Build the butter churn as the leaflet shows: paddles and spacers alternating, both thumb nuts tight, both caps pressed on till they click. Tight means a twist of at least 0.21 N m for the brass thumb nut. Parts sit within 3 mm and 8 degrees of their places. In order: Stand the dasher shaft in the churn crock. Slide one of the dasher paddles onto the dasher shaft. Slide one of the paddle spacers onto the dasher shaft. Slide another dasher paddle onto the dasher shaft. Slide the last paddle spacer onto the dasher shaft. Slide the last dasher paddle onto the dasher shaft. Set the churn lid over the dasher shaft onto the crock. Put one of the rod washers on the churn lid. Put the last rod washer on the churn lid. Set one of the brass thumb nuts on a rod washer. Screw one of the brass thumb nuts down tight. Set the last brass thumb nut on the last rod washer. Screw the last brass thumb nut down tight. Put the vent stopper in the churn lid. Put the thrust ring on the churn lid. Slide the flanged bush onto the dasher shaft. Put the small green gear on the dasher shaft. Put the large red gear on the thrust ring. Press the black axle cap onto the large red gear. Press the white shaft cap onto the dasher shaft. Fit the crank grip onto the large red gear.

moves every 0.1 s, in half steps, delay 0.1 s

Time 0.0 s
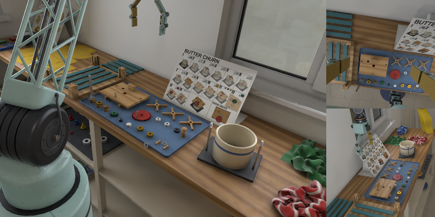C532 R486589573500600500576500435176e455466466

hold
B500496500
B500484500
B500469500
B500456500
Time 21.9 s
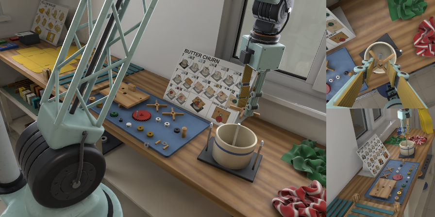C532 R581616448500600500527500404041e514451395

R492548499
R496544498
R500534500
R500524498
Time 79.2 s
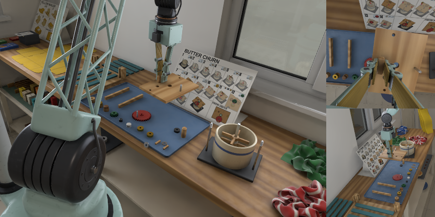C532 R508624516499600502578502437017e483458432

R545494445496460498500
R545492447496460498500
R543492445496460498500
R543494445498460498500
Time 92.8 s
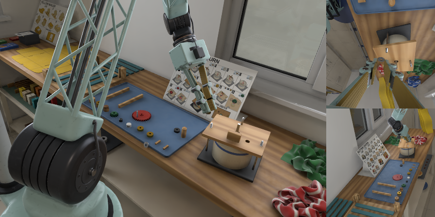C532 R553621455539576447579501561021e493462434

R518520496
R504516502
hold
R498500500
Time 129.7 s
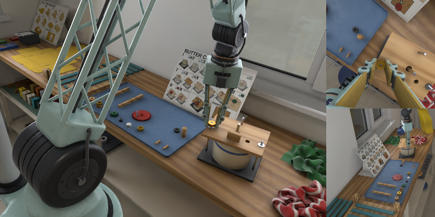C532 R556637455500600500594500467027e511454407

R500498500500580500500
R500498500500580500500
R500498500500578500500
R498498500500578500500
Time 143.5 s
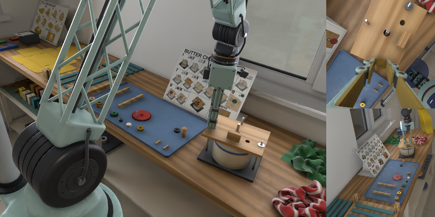C532 R556637455500600500494500400035e511454407

R500500500500420500500
R500500500500422500500
R500500500500422500500
R500500500500420500500
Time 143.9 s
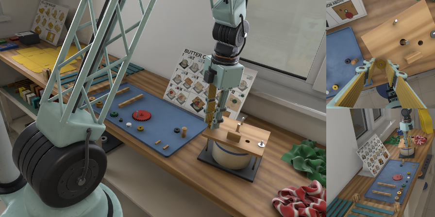C532 R556637455500600500552500415035e511454407

R500500500500420500500
R500500500500422500500
R500500500500422500500
R500500500500420500500
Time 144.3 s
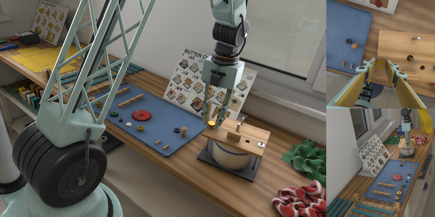C532 R556637455500600500591500459035e511454407

R500500500500420500500
R500500500500420500500
R500500500500420500500
R500500500500422500500
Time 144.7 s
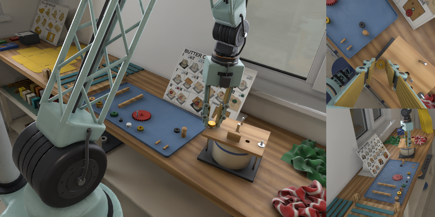C532 R556637455500600500598500519035e511454407

R500500500502422500500
R500500500502420500500
R500500498500420500500
R500500500500422500500
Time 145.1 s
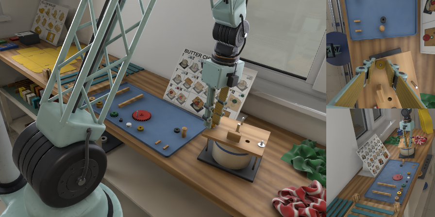C532 R556637455500600500570500571035e511454407

R500502500500422500500
R500500500500420498500
R500500500500420498500
R500500500500422500500
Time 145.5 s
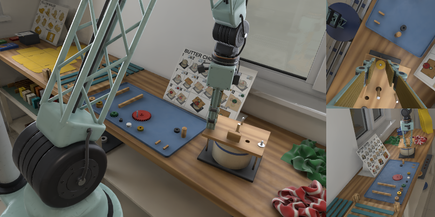C532 R556637455500600500517500599035e511454407

R500500500500422500500
R500500500500444500500
R500500500500476500500
hold
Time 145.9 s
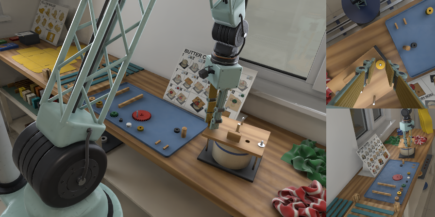C532 R556637455500600500470500595035e511454407

R500500500500502500487
hold
hold
hold
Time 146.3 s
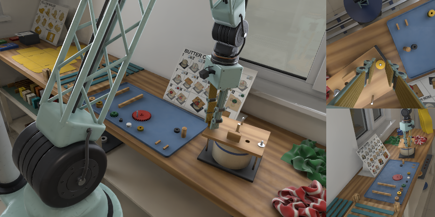C532 R556637455500600500470500595028e511454407

hold
R500500500500500500492
hold
hold
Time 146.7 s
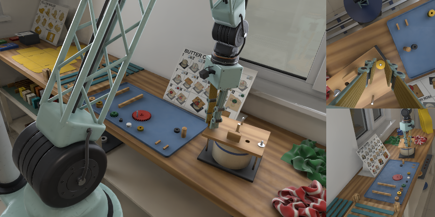C532 R556637454500600500470500596027e511454407

R500500502500534500500
R500500502500568500500
R500500500500580500500
R500500500500580500500
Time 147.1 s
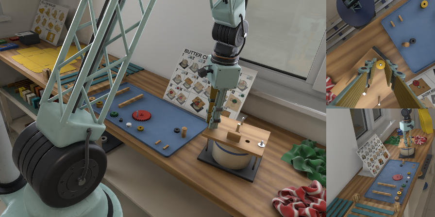C532 R556637454500600500502500600027e511454407

R500500500500580500500
R500500500500580500500
R500500500500578500500
R500500500500578500500
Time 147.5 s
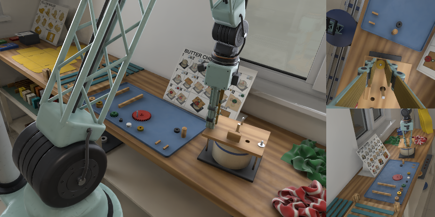C532 R556637454500600500559500581027e511454407

R500500500500580500500
R500500500500580500500
R500500500500580500500
R500500500500580500500
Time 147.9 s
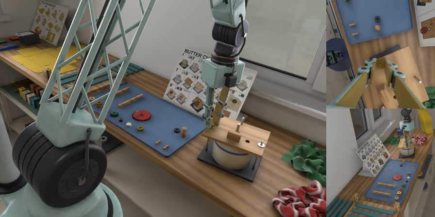C532 R556637454500600500594500533027e511454407

R500500500500578500500
R500500500500578500500
R500500500500580500500
R500500500500580500500
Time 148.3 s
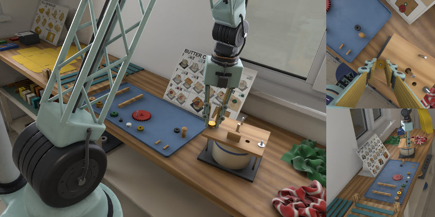C532 R556637454500600500597500474027e511454407

R500500500500580500500
R500500500500580500500
R500500500500578500500
R500500500500578500500
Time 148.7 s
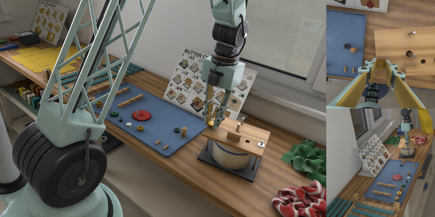C532 R556637454500600500565500424027e511454407

R500500500500580500500
R500500500500580500500
R500500500500580500500
R498500500500580500500
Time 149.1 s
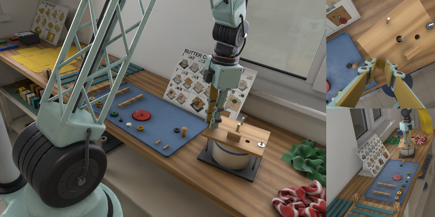C532 R556637454500600500510500400027e511454407

R498500500500580500500
R500500500500578500500
R500500500500578500500
R500498500500580500500
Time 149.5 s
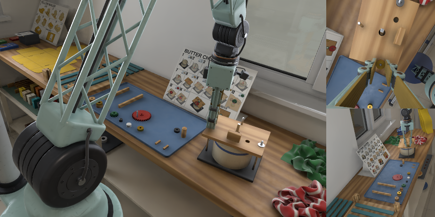C532 R556637454500600500452500412027e511454407

R498498502500580500500
R498498502500580500500
R500498502500580500500
R500498500500578500500
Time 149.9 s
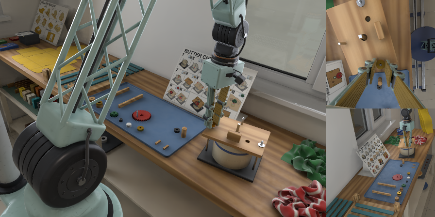C532 R556637454500600500410500456027e511454407

R500498500500578500500
R500498502500580500500
R500498502500580500500
R500498502500578500500
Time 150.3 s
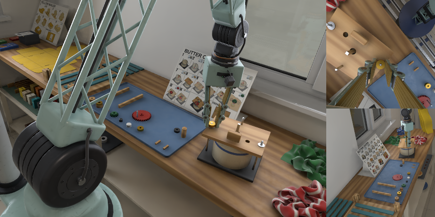C532 R556637454500600500401500515027e511454407

R500498500500558500500
R500498500500526500500
R500498502500506500500
hold
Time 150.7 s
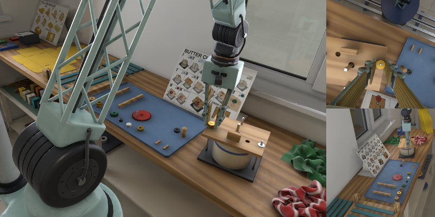C532 R556637454500600500411500547027e511454407

R500500500
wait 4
R500500500500500500510
R500500500500500500508
hold
hold
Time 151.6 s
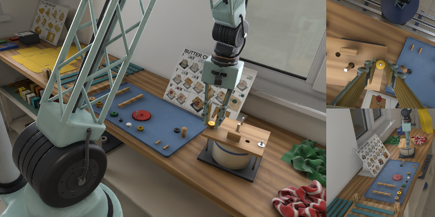C532 R556637454500600500412500547035e511454407

R500500500500486500500
R500500500500458500500
R500498500500436500500
R500498500500426500500
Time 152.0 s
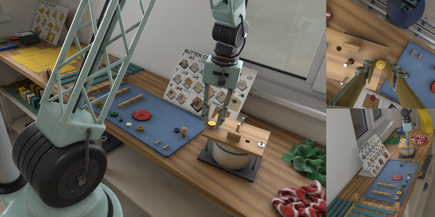C532 R556637454500600500402500521035e511454407

R500500500500422500500
R500502500500422500500
R500500500500422500500
R500500500500420500500
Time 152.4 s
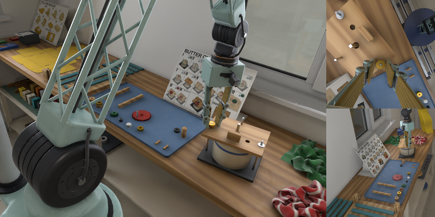C532 R556637454500600500407500463035e511454407

R500500500500420500500
R500500500500420500500
R500500500500422500500
R500500500500422500500
